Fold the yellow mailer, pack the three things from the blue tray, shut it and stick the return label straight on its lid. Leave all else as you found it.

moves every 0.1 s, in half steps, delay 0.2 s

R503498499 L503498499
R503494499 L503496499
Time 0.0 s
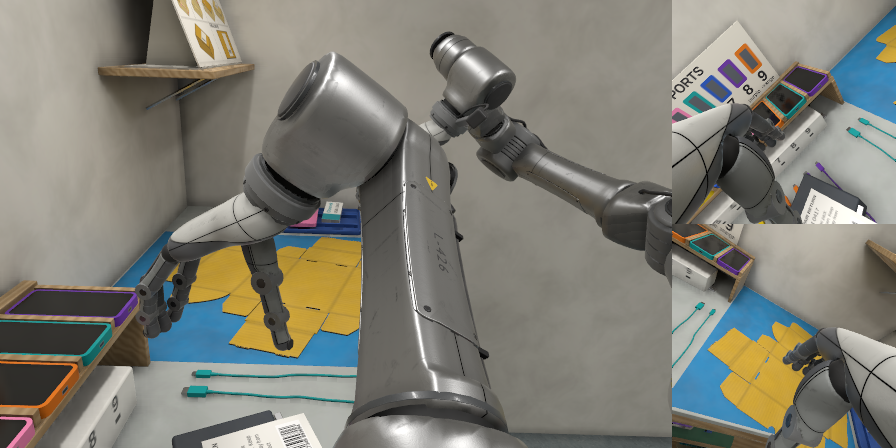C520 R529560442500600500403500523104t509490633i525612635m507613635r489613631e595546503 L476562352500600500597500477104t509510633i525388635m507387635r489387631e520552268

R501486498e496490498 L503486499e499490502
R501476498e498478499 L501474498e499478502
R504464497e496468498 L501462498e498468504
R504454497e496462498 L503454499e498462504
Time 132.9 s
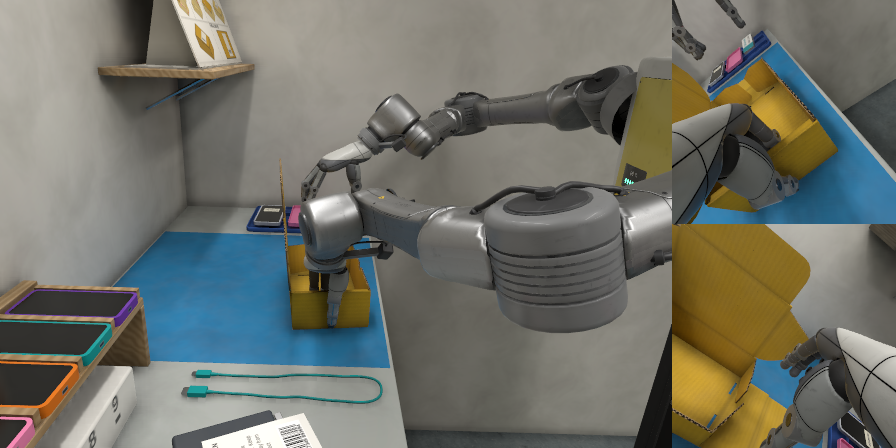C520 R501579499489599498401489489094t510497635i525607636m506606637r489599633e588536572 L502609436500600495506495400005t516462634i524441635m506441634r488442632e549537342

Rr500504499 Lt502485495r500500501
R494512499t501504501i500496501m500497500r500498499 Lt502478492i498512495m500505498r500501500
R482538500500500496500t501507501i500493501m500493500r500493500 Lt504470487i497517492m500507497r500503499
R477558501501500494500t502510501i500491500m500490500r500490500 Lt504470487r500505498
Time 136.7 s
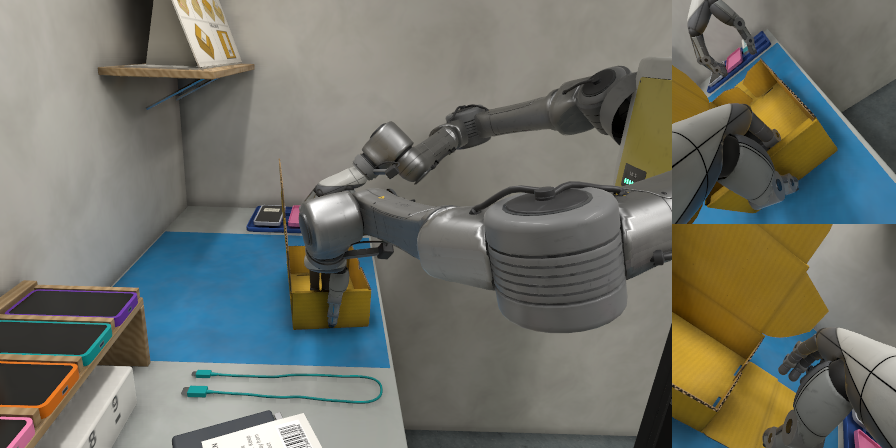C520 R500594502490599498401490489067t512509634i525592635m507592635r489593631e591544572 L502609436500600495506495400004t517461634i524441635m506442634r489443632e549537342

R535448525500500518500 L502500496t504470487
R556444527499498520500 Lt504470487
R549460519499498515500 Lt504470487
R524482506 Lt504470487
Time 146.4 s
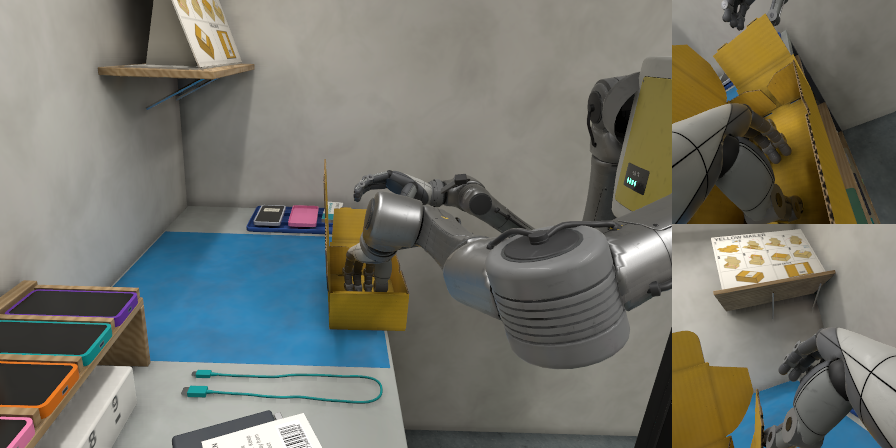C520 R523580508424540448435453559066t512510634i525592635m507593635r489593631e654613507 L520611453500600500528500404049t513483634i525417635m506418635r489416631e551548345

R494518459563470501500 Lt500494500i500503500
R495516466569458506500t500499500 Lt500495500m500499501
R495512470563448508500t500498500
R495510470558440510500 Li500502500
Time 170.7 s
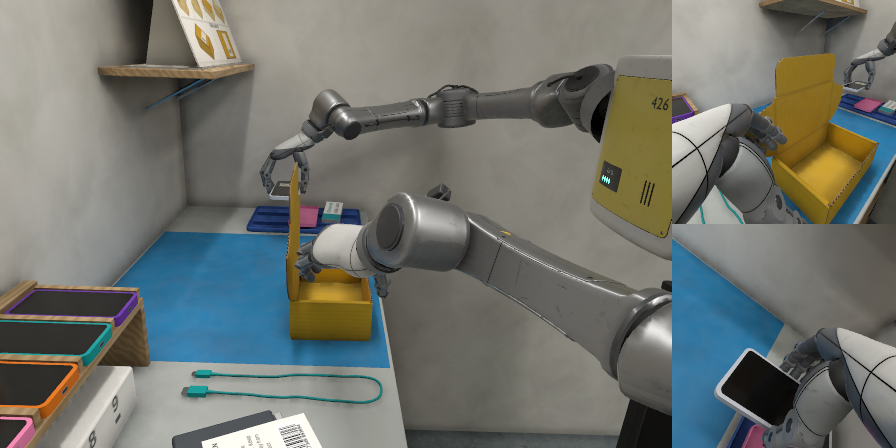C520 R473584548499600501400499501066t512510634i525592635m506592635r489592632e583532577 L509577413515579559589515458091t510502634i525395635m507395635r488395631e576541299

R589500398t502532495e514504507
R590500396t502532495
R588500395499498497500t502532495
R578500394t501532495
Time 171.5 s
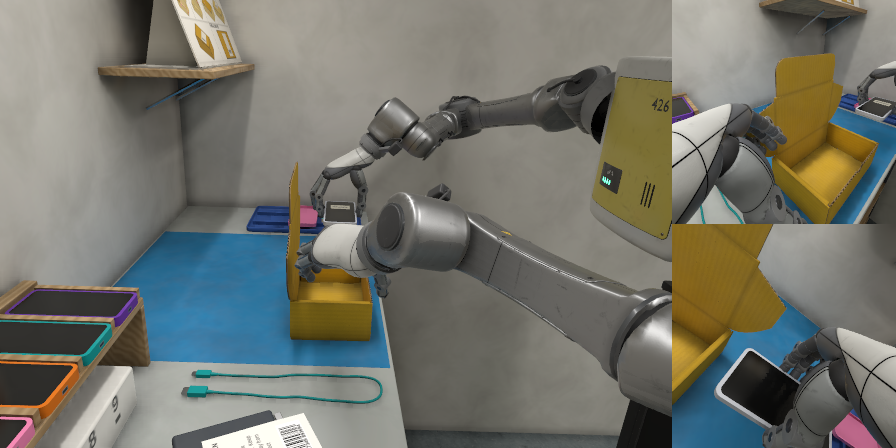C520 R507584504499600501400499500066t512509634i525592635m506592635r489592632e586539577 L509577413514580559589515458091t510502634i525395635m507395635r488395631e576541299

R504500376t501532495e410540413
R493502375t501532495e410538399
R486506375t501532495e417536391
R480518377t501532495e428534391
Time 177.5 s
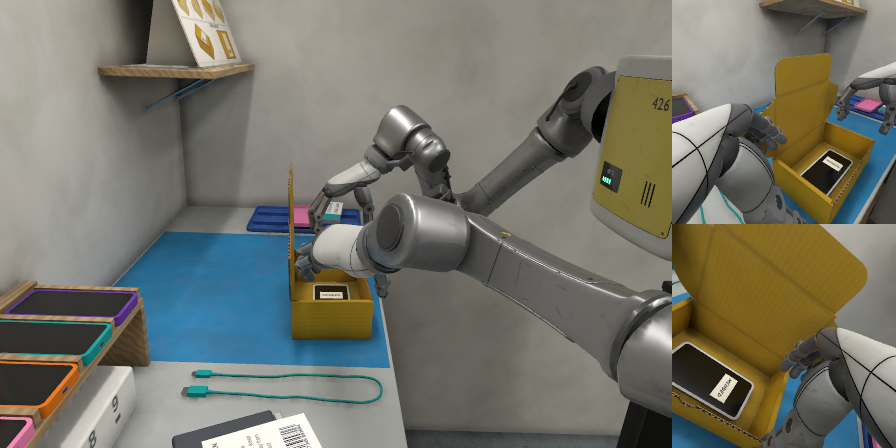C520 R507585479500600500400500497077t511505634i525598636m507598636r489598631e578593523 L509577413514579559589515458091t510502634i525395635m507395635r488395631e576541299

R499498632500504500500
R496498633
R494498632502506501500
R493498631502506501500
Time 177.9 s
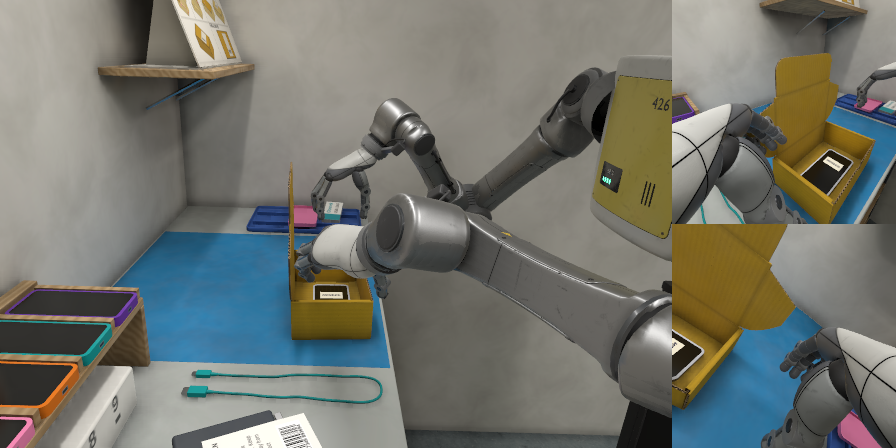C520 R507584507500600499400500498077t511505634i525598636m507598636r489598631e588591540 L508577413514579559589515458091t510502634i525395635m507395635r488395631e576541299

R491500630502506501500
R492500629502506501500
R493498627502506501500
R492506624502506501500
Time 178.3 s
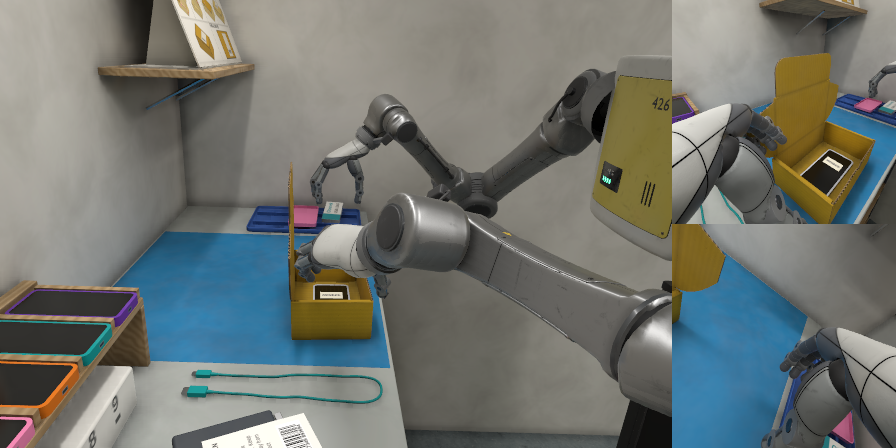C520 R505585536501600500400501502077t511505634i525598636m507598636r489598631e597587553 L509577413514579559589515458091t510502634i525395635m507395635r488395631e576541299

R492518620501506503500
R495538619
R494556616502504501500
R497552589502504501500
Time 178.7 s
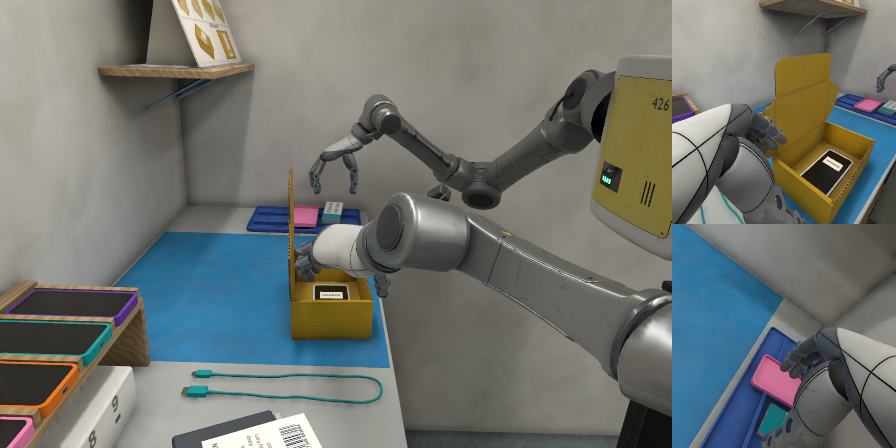C520 R503587563500600500400500506077t511505634i525598636m507598636r489598631e602581562 L509577413514579559589515458091t510502634i525395635m507395635r488395631e576541299

R499526540502504501500
hold
hold
hold
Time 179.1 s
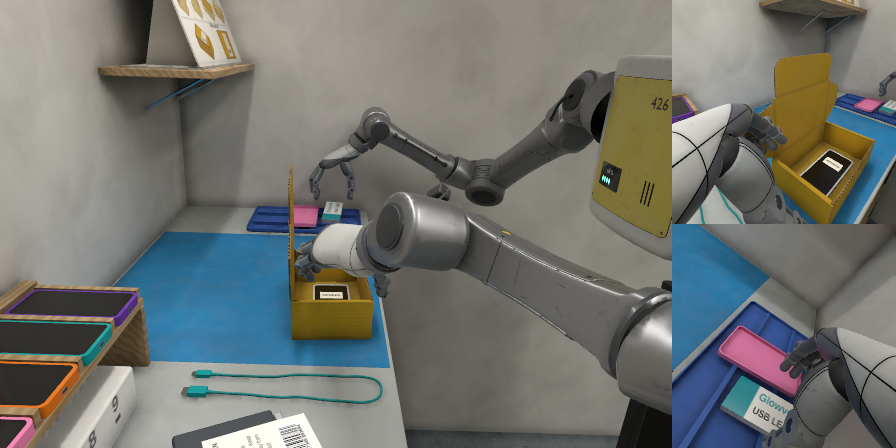C520 R502596579500600499400500508077t511505634i525598636m507598636r489598631e606580564 L508577413514580559589515458091t510502634i525395635m507395635r488395631e576541299

hold
R503498499
R504496500
hold
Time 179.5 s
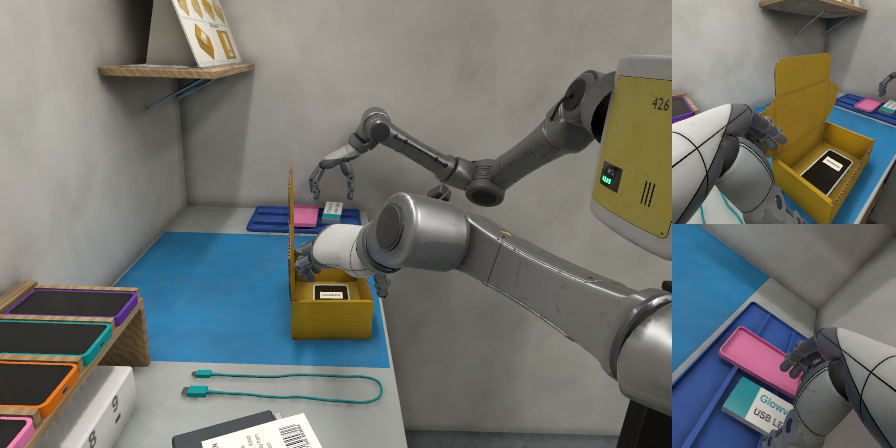C520 R502596578500600500400500508077t511505634i525598636m507598636r489598631e606580564 L509577413514580559589515458091t510502634i525395635m507395635r488395631e576541299

hold
hold
R503504499504500500500t500502500i500497500m500497500r500496500
R504508500509502500500t501505500i500495500m500495500r500495500
R504512500512502499500t501508500r500495500
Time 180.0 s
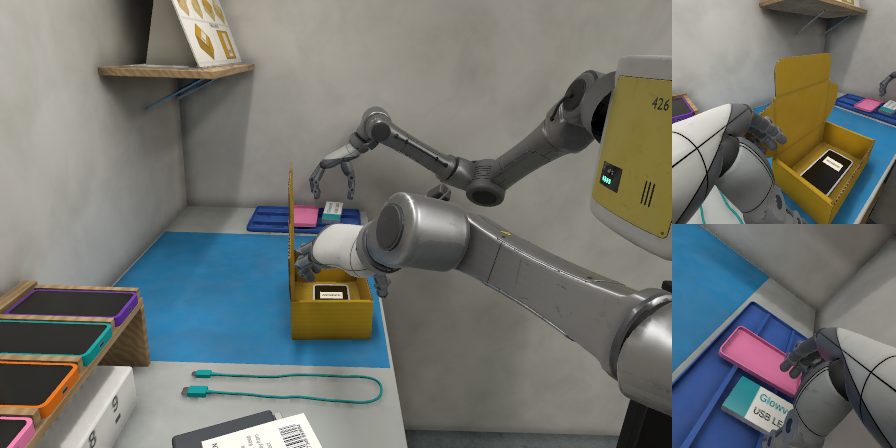C520 R502596578500600500400500508077t511505634i525598636m507598636r489598631e606580564 L509577413514580559589515458091t510502634i525395635m507395635r488395631e576541299

R504512500512502499500t501503500i500495500m500495500r500495500
R506512501510502498500t501503500i500495500m500495500r500495500
R506512501510502498500t500501500i500499500m500499499
R504512500510502498500t501511499i500495500m500497499
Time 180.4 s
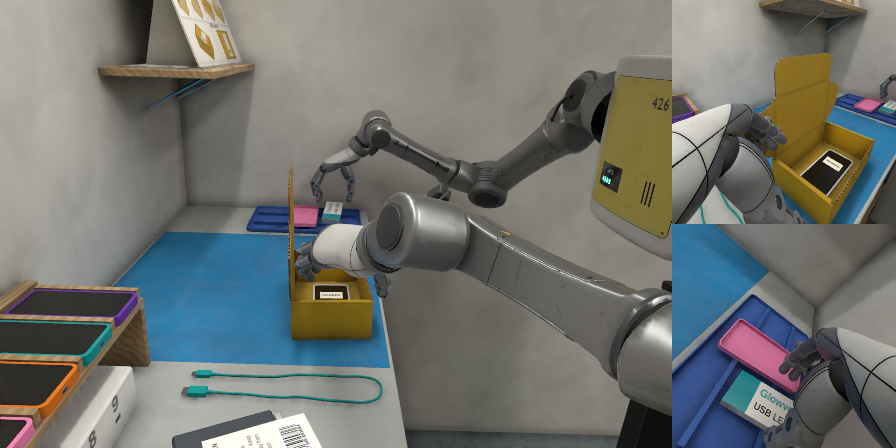C520 R502598579501600508400500509066t512511634i525592635m507593636r489592631e607581564 L509577413514580559589515458091t510502634i525395635m507395635r488395631e576541299

R504512500509502500500t500501500i500499500m500499500
R502514501506500501500t500504500i500496500m500497500
R502514501t499496500i500501500m500499500
R504516502
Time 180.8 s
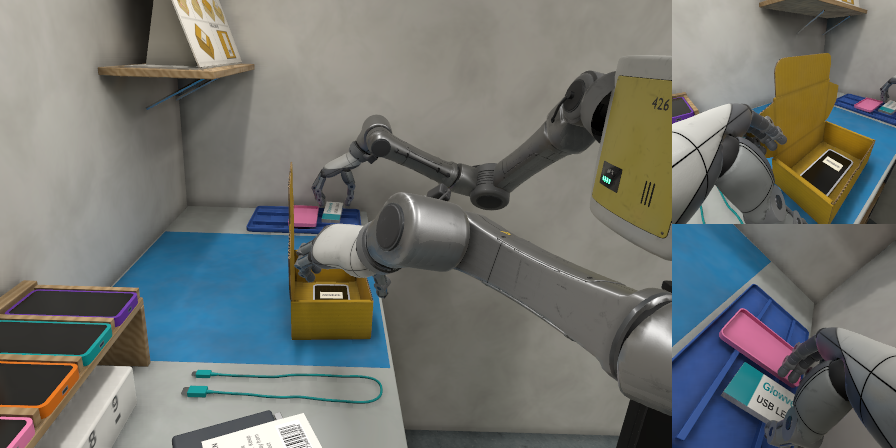C520 R503601580502599514401500511055t513517634i525588636m506589635r489589631e609582563 L508577413514580559589515458091t510502634i525395635m507395635r488395631e576541299

R504516502m500501500
R502516501
R502516501
R502510501
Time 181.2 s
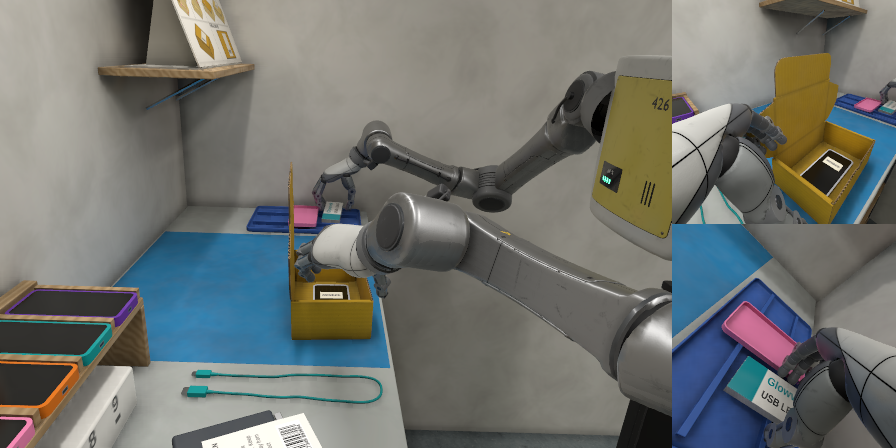C520 R503605580502599515401500511059t512513634i525588636m506588635r489589631e610584562 L509577413514580559589515458091t510502634i525395635m507395635r488395631e576541299

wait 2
R503496499
hold
R503496499
R503496499
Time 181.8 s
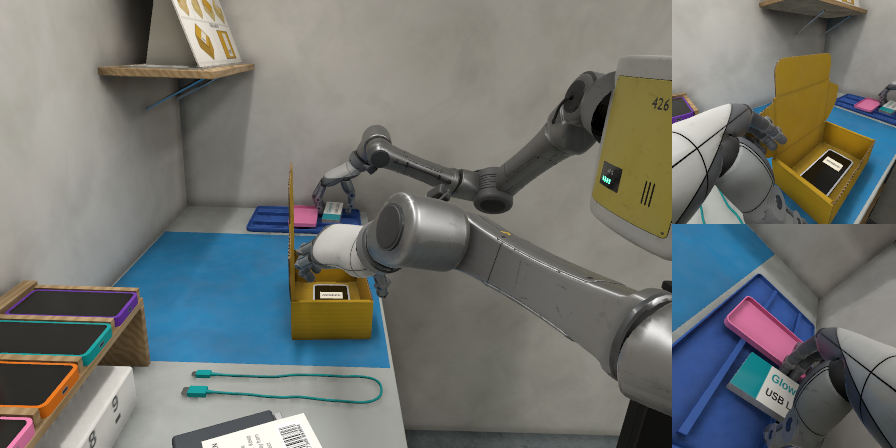C520 R503608580502599515401500511059t512513634i525589636m506589635r489589631e610584562 L509577413514580559589515458091t510502634i525395635m507395635r488395631e576541299

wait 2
Rt501504500i500497500m500497500r500497500
Rt501507500i500493500m500493500r500493500
Rt502510500i500490500m500490500r500490500
Rt502511500i500489500m500489500r500489500
Rt500499500i500499500m500499500r500495500
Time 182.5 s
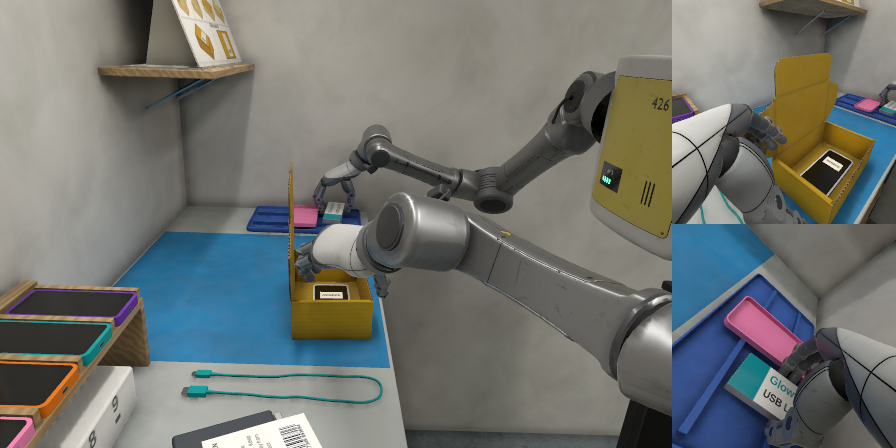C520 R503607581502599515401500511050t513518634i525584636m506584635r489584631e610584562 L509577413514580559589515458091t510502634i525395635m507395635r488395631e576541299

Rt501512498i500495499m500499499r500499500
Rt502525494i499490497m500497498r500498499
Rt503532492i499485497m500493498r500496499
Rt502530493i499484497
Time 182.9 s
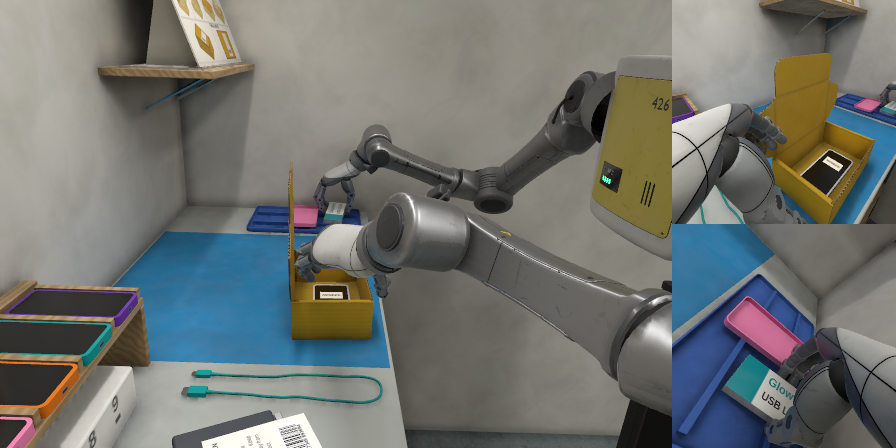C520 R503607581502599515401500511046t513519634i525581636m507581635r489580632e610584562 L509577413514580559589515458091t510502634i525395635m507395635r488395631e576541299

R503496499t503530492i499482496m500490497
Rt503530492
Rt503530492i498482496
Rt503530492m499491498
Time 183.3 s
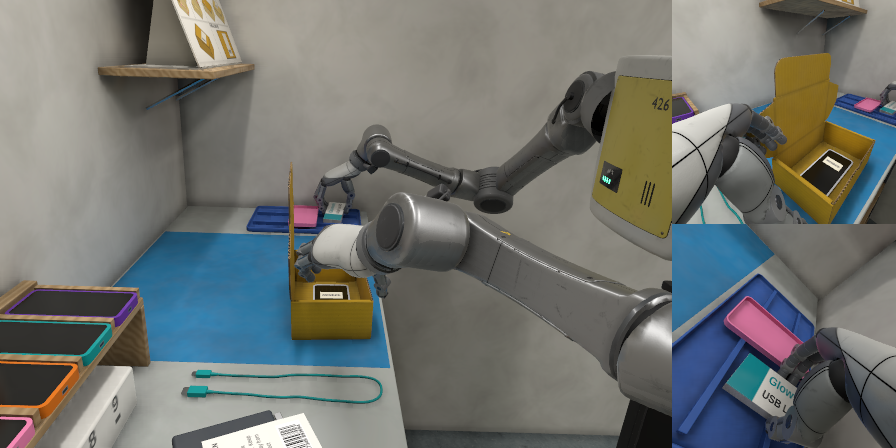C520 R504607581502599515401500511044t514521634i525581635m507581635r489580632e610584562 L509577413514580559589515458091t510502634i525395635m507395635r488395631e576541299

Rt503530492
R503488499t503530492
R503472499t503530492
R501444498t502530492
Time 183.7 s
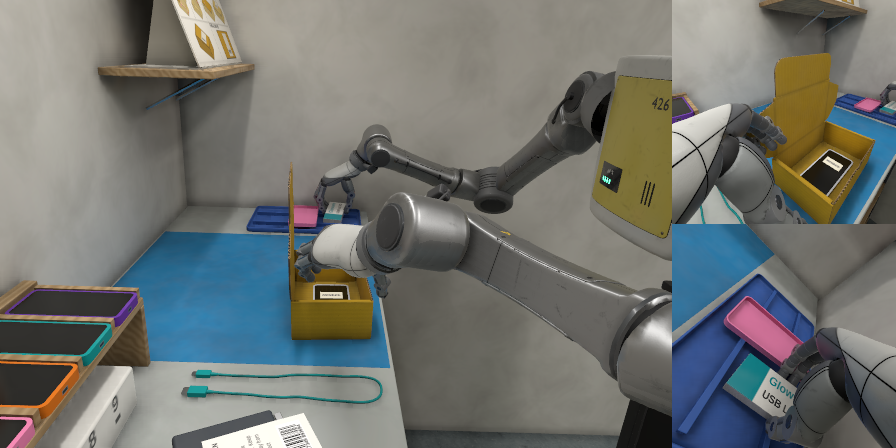C520 R504607581502599515401500511044t514520634i525581635m506580635r489580632e610584562 L508577413514580559589515458091t510502634i525395635m507395635r488395631e576541299

R503412495t502530492
R503402468498498499500t502530492
R505420421496496500500t502530492e464492495
R505448386494494499500t502530492
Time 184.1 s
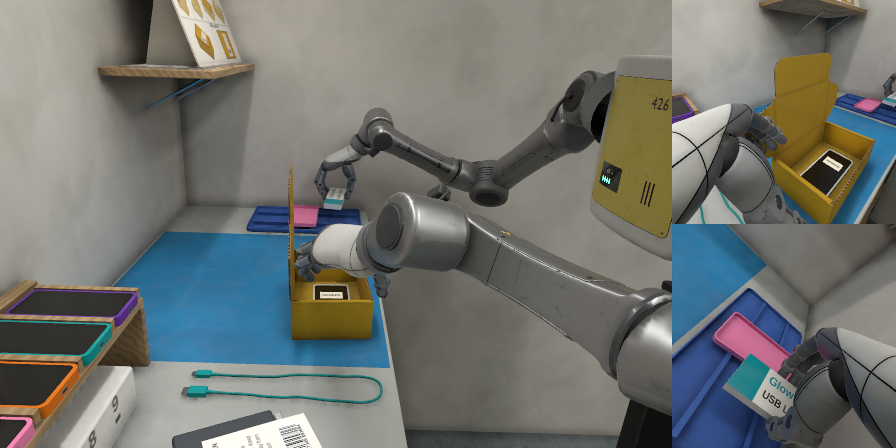C520 R504593580501599516401500510044t514520634i525581635m506580635r489580632e608580565 L508577413514580559589515458091t510502634i525395635m507395635r488395631e576541299

R507470366492492498500t502530492m500491498
R507484364492492498500t502530492
R507494369491492500500t502530492
R507498373491492500500t502530492
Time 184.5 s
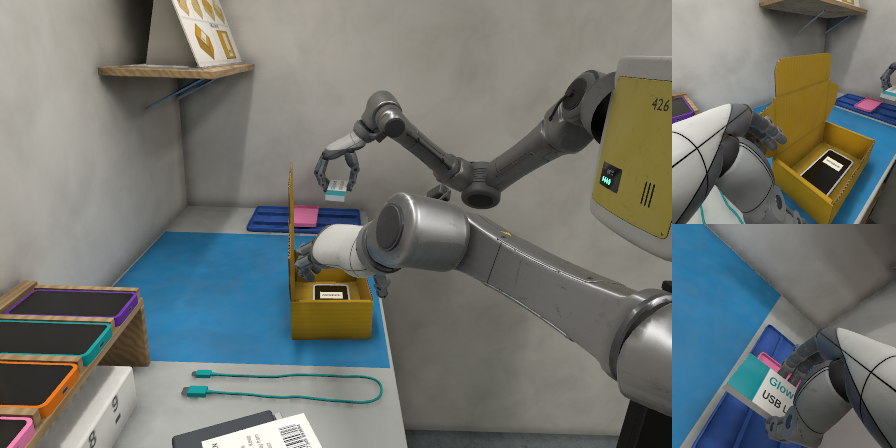C520 R504584555501599511400500506044t514520634i525581635m506580635r489580632e602581562 L508577413514580559589515458091t510502634i525395635m507395635r488395631e576541299

R508498376492492498500t502530492
R507500373492492498500t502530492
R507500373491492500500t502530492
R507500373493492501500t502530492
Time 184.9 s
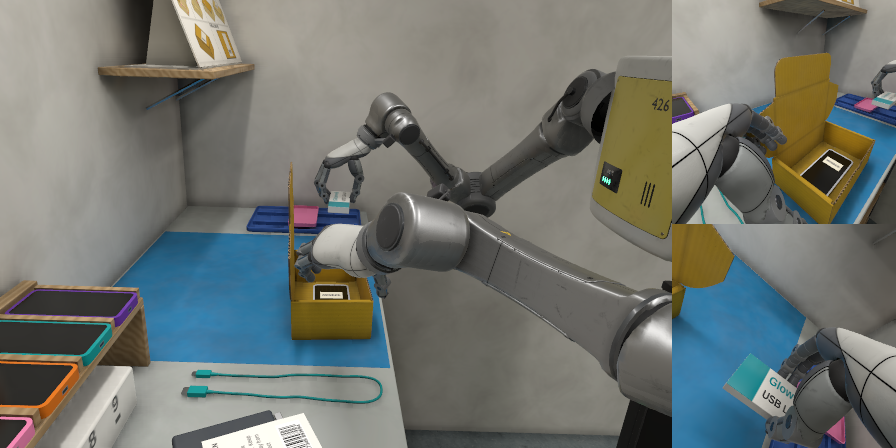C520 R506583528500600506400500500044t514520634i525581635m506580635r489580632e595586553 L509577413514580559589515458091t510502634i525395635m507395635r488395631e576541299

R506500375493492501500t502530492
R505500374494494499500t502530492
R505500374t502530492
R504500376498498499500t502530492
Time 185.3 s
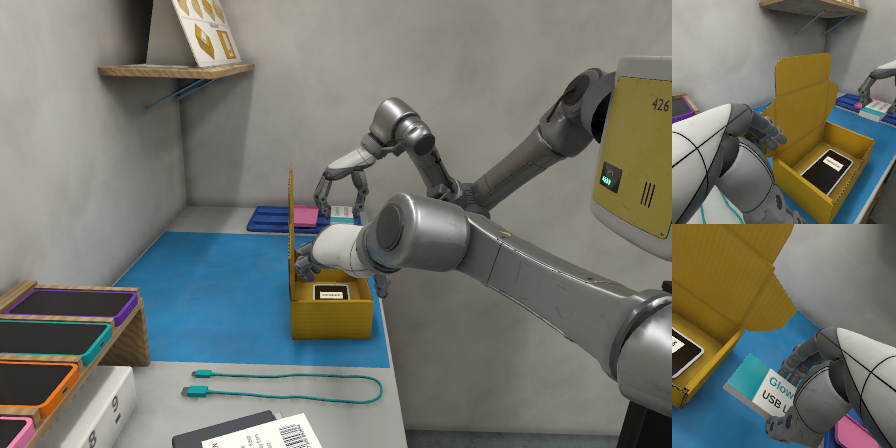C520 R507584500500600502400500495044t514520634i525581635m506580635r489580632e587591541 L509577413514580559589515458091t510502634i525395635m507395635r488395631e576541299

R501502377t502530492
R496510374t502530492
R487520369497500501500t501530492
R481544393t501530492
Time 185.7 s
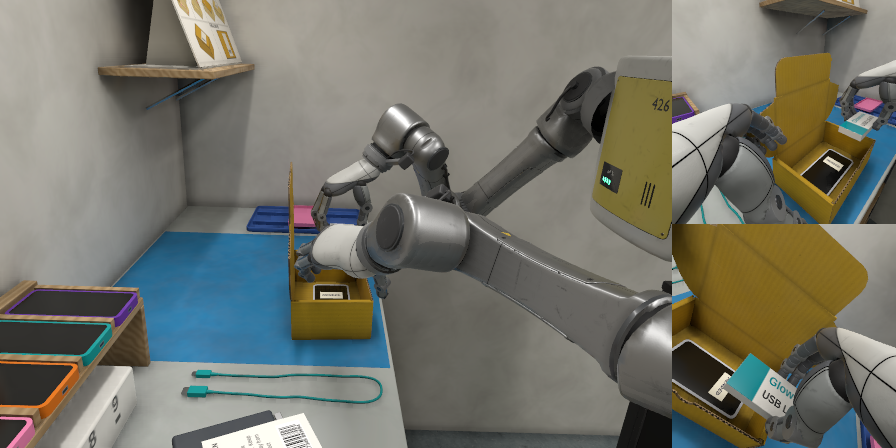C520 R506585473500600501400500494044t514520634i525581635m506580635r489580632e577592524 L508577412514580559589515458091t510502634i525395635m507395635r488395631e576541299

R484576444t501530492
R490584484t501530492
R498570504t501530492
R502550505t501530492
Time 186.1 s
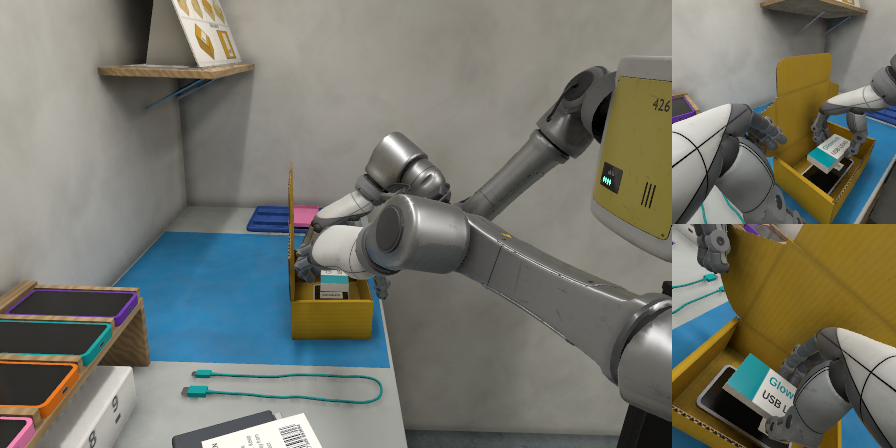C520 R502597454501600501400501494044t514520634i525581635m506580635r489580632e575595510 L508578412514579559589515458091t510502634i525395635m507395635r488395631e576541299

R503534504t501530492r500495499
R503520504t501530492
Rt501530492
Rt501530492
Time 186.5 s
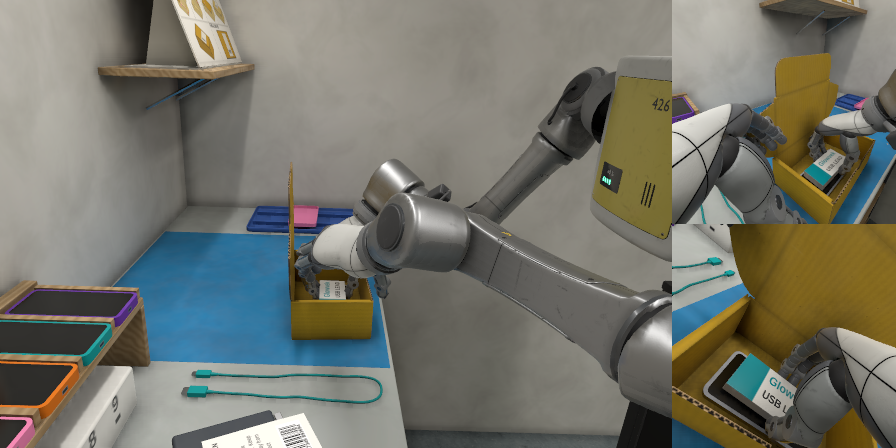C520 R502607453500600500400500494044t514520634i525580635m506580635r489580631e580598511 L509577412514579559589515458091t510502634i525395635m507395635r488395631e576541299

Rt501530492
Rt501530492
Rt501530492
Rt501530492
R500500504t501530492
Rt501530492
Rt501530492
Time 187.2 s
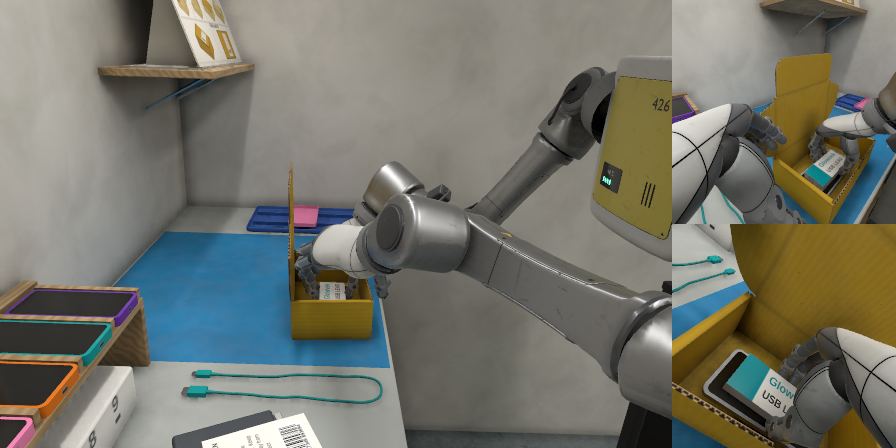C520 R502608454500600500400500494044t514520634i525580635m506580635r489580631e581599512 L508577412514579559589515458091t510502634i525395635m507395635r488395631e576541299

Rt501530492
Rt501530492
Rt500523495i499487498m500493499r500496499
Rt500508499i500496500m500498500r500499500
Rt500499500i500501500m500501500r500501500
hold
Ri500501500m500501500r500501500
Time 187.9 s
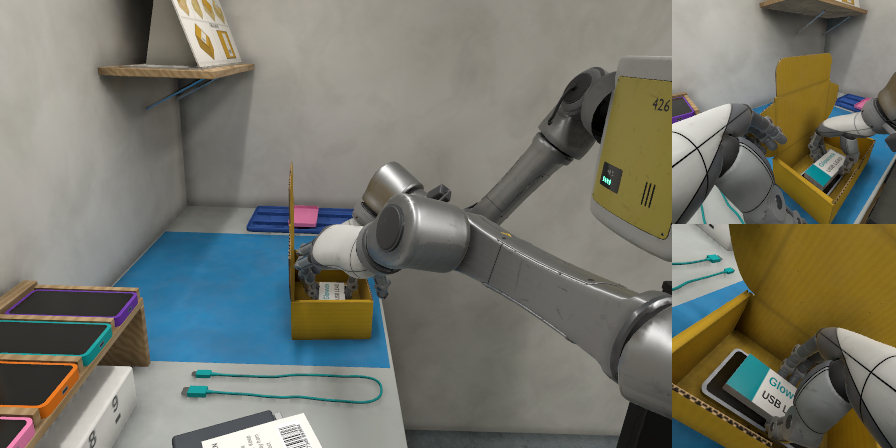C520 R502608454500600500400500494045t514520634i525581636m506581636r489580631e581599512 L508577412514579559589515458091t510502634i525395635m507395635r488395631e576541299

Rt500500499r500501500
Rt500498500i500503500m500503500r500503500
Rt499494500i500506500m500506500r500507500
Rt499492500i500508499m500508499r500509500
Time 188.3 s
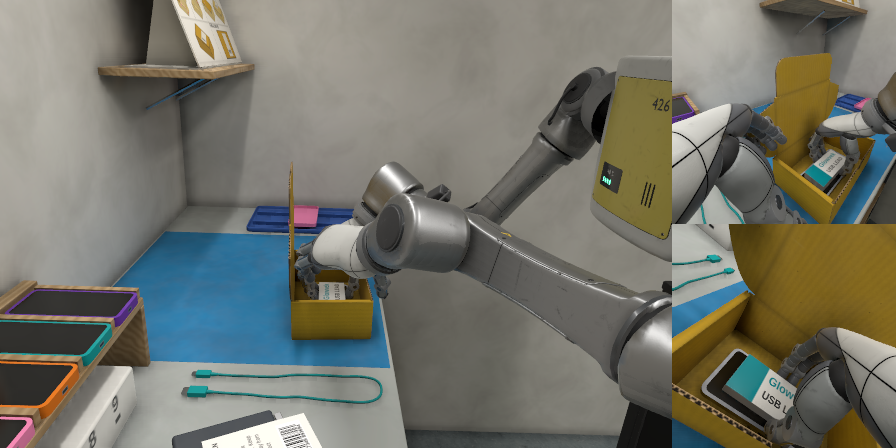C520 R502608454500600500400500494049t513518634i525583636m506582636r489581632e581599512 L509577412514579559589515458091t510502634i525395635m507395635r488395631e576541299

Rt499495500i500505500
Ri500502500m500503500
hold
Rt500501500
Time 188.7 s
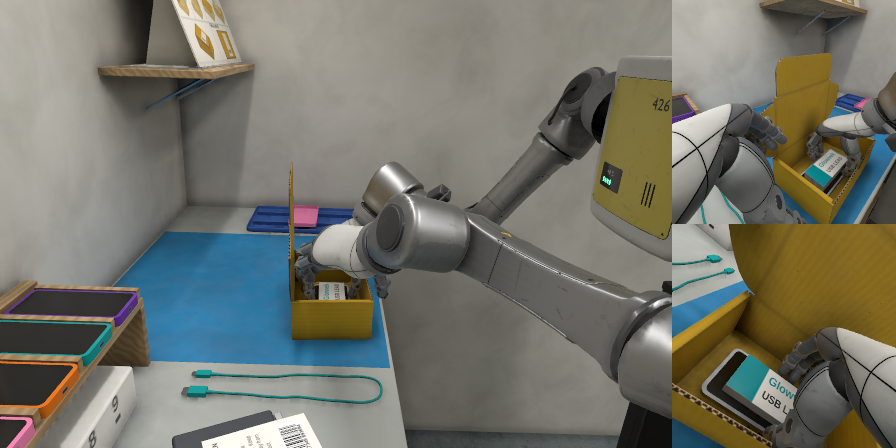C520 R502608454500600500400500494063t512511634i525590635m506590635r489590632e581599512 L509577412514579559589515458091t510502634i525395635m507395635r488395631e576541299

hold
R504492502
R504462502
R503428504
R506410510e455470495
R515410523
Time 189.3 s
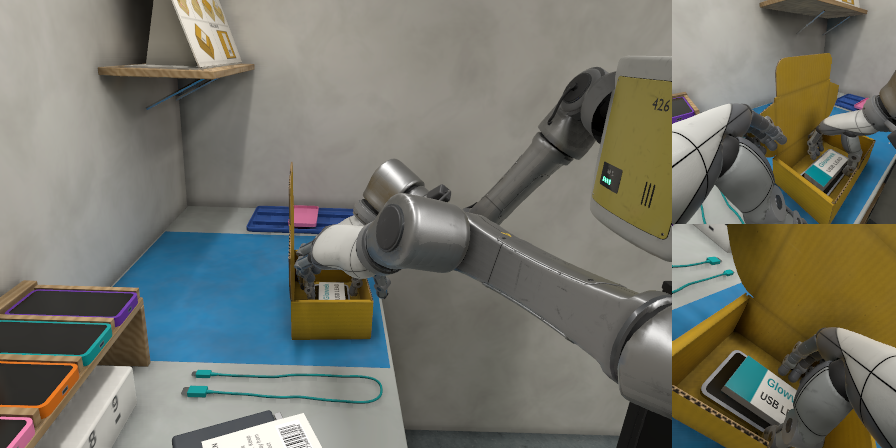C520 R502605454500600500400500494064t512511634i525591636m506591635r489591632e580598512 L508577412514579559589515458091t510502634i525395635m507395635r488395631e576541299

R520432569
R523458616
R519478634501500498500
R511490632
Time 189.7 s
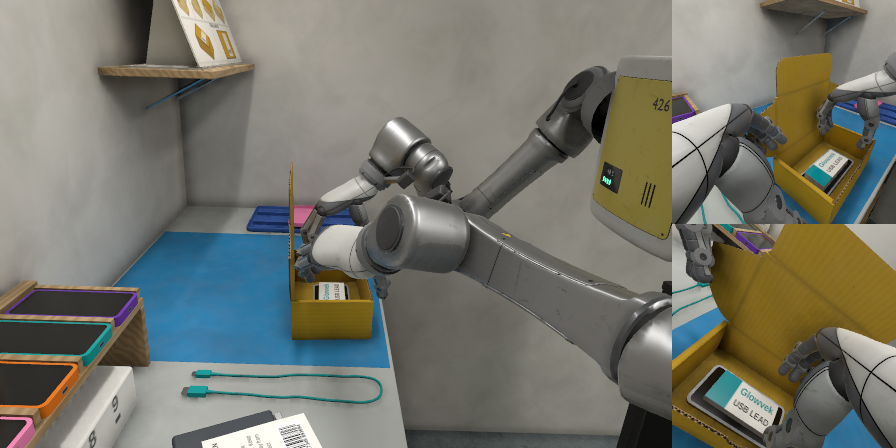C520 R505587461499600500400499494063t512511634i525591636m506591635r489591632e574593514 L508578412515579559589515458091t510502634i525395635m507395635r488395631e576541299

R502496627
R496496624
R488498622500502500500
R479498622502504501500
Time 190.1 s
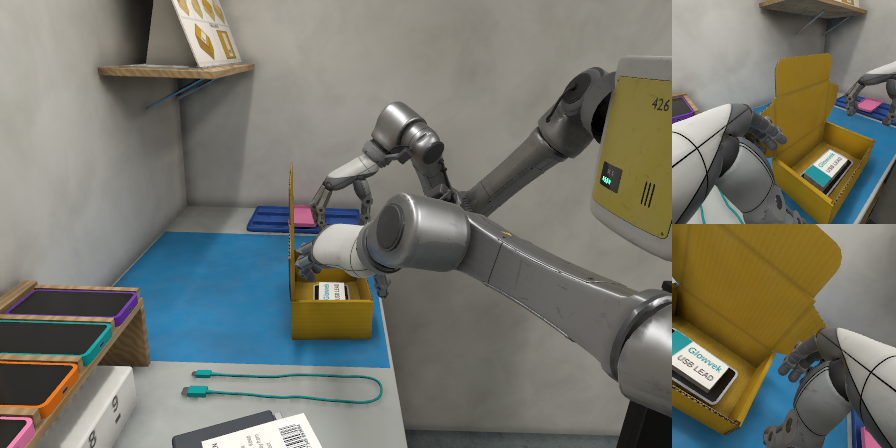C520 R507584489500600500400500493063t512511634i525591636m506591635r489591632e582593531 L509577413514579559589515458091t510502634i525395635m507395635r488395631e576541299

R471498620502504501500
R463498618500504500500
R459498618
R456498619501504503500
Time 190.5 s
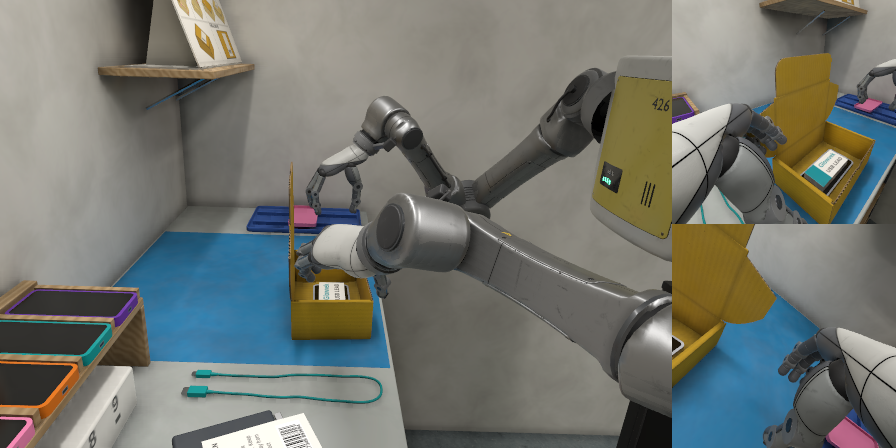C520 R502584515500600500400500495063t512511634i525591636m506591635r489591632e589589545 L509577413514579559589515458091t510502634i525395635m507395635r488395631e576541299

R458498616
R460500612502504501500
R463514611502506501500
R464530608
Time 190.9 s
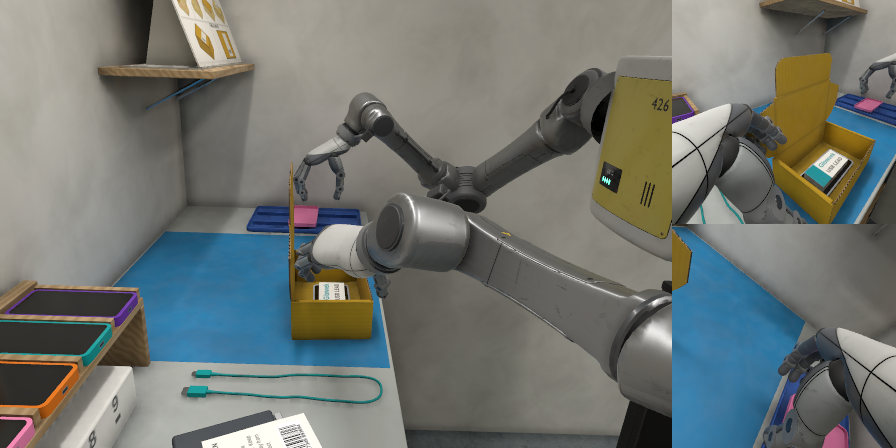C520 R493584541501600499400501497063t512511634i525591636m506591635r489591632e590582554 L508577413514580559589515458091t510502634i525395635m507395635r488395631e576541299

R468550605
R471558595503504504500
R484540557
R495514518
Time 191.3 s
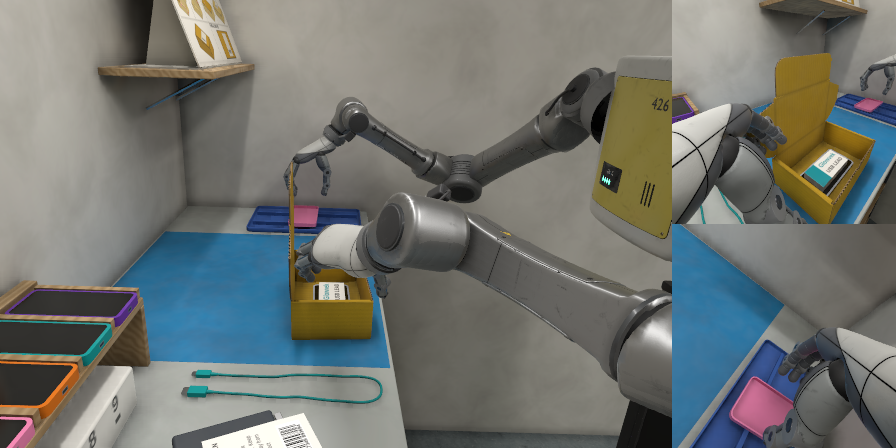C520 R484591565501600499400501499063t512511634i525591636m506591635r489591632e588576559 L508577413514580559589515458091t510502634i525395635m507395635r488395631e576541299

hold
R503498495
hold
hold
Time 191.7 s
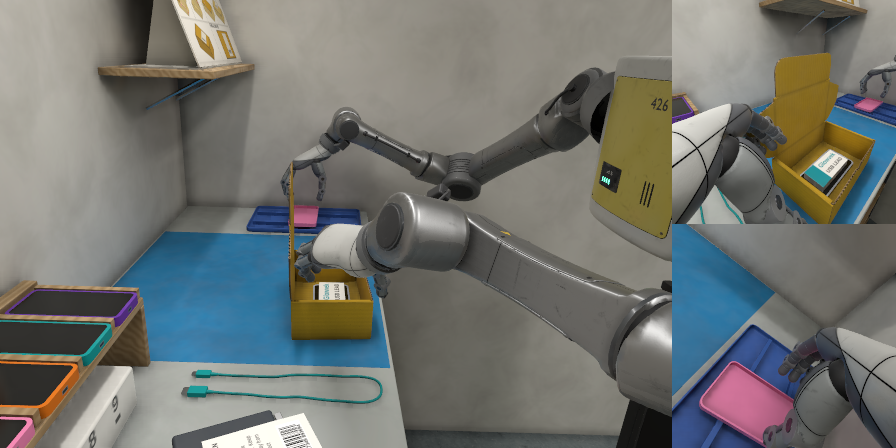C520 R482596573500600500400500501063t512511634i525591636m506591635r489591632e588575560 L509577413514580559589515458091t510502634i525395635m507395635r488395631e576541299

R502500496
hold
R502498496
hold
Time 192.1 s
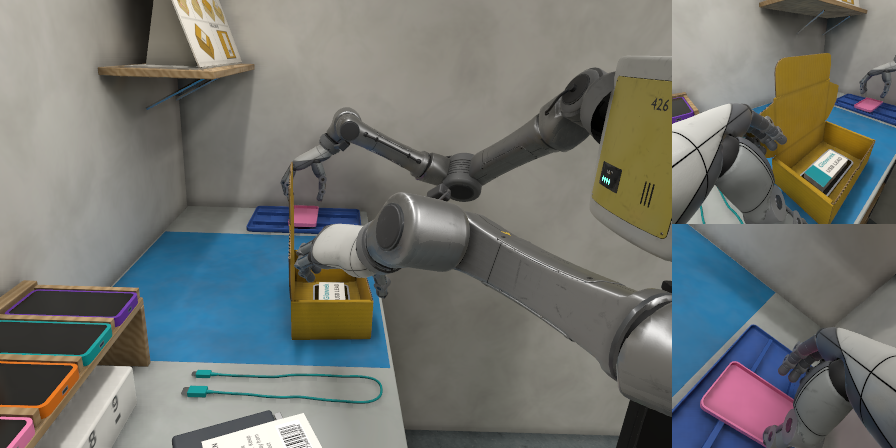C520 R482596572500600500400500501063t512511634i525591636m506591635r489591632e588575559 L508577413514580559589515458091t510502634i525395635m507395635r488395631e576541299

hold
hold
R503502499t499497500i500503500m500503500r500504500
R503508499t499493500i500507500m500507500r500507500
R501512498t498490500i500510500m500510500r500510500
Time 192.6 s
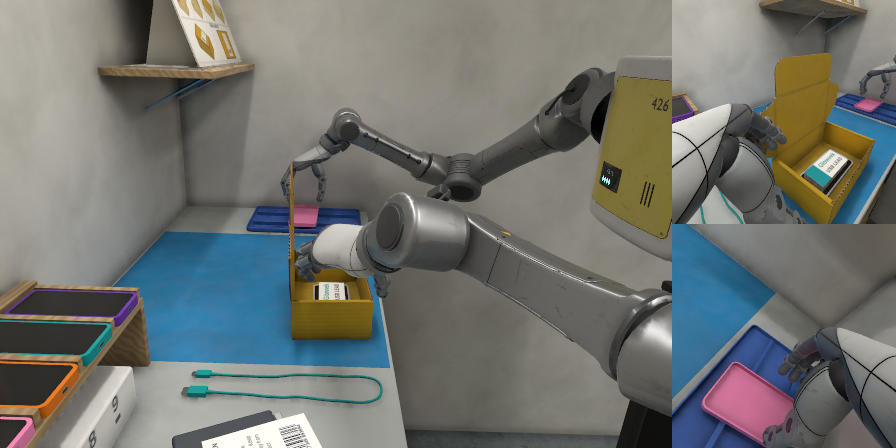C520 R482596572500600500400500501064t512511634i525591636m506591635r489591632e588576559 L508577413514580559589515458091t510502634i525395635m507395635r488395631e576541299

R501510498t498489500i500511500m500510500r500510500
R504510497m500507500r500507500
R504510497
R503510499
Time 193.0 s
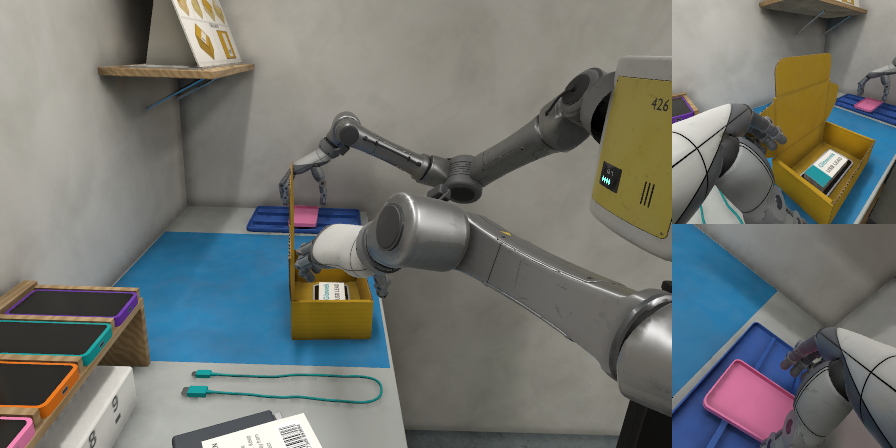C520 R482599572500600500400500501088t510499634i525603636m507603636r489603632e589576559 L508577413514580559589515458091t510502634i525395635m507395635r488395631e576541299

R503510499
R501512498
R501514498
R503526499
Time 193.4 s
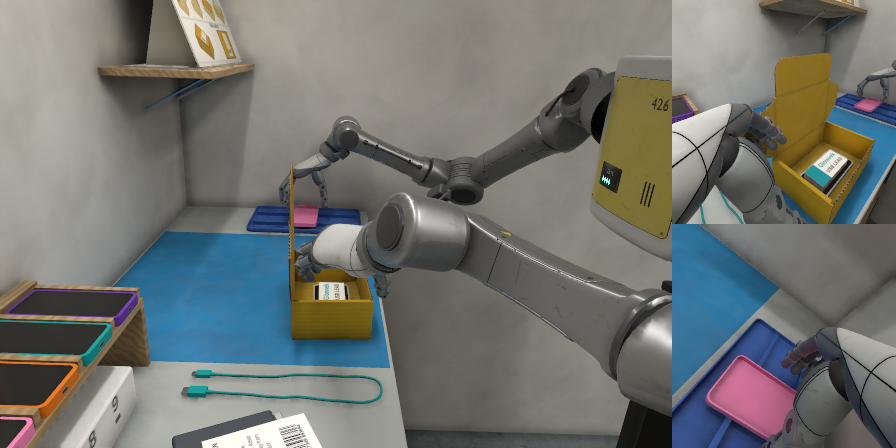C520 R482602572500600500400500501092t510497634i525605636m507605636r489605632e589577558 L509577413514580559589515458091t510502634i525395635m507395635r488395631e576541299

R503536499
R501526498500500500500
R503508499
hold
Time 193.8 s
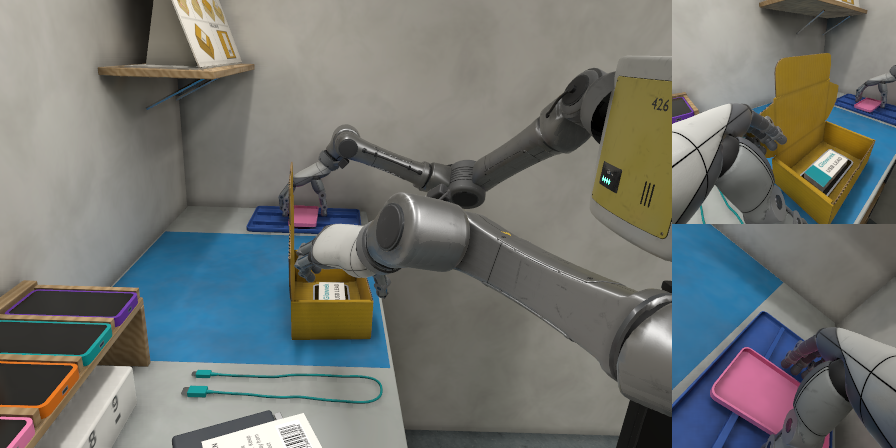C520 R482608572500600500400500501092t510497634i525605636m507605636r489605632e590579557 L509577413514580559589515458091t510502634i525395635m507395635r488395631e576541299

hold
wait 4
R503496499
hold
hold
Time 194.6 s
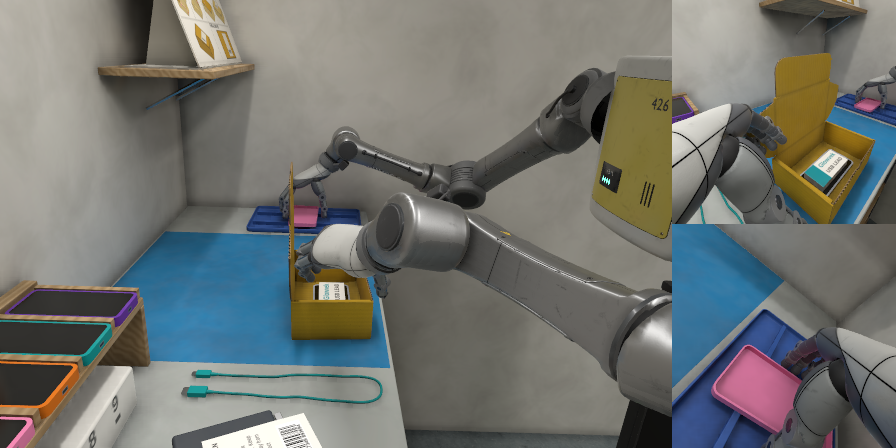C520 R482609572500600500400500501092t510497634i525605636m507605636r489605632e590580557 L508577413514580559589515458091t510502634i525395635m507395635r488395631e576541299

hold
Rt500503500i500497500m500497500r500498500 L505512469517474489500
Rt501506500i500494500m500494500r500494500 L506524440532450478500
Rt501509500i500491500m500491500r500491500 L500520439531450480500
Rt502510500i500490500m500490500r500490500 L482510457523462485500
